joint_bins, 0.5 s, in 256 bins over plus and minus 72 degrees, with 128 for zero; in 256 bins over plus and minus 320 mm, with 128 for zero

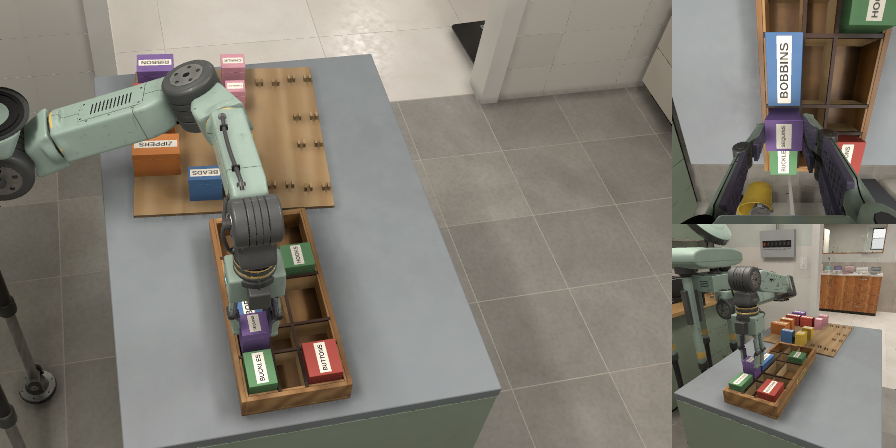R joints -1 109 79 86 -109 -101 1, 601 -381 986, 0 0 -100, 100 0 0, 43. Torso joints 607. Base. Camera 462 -1129 2136, 21 61 -76, 97 -23 8

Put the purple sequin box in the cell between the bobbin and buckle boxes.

127 124 132 133 131 133 126 75 128 128 128 128
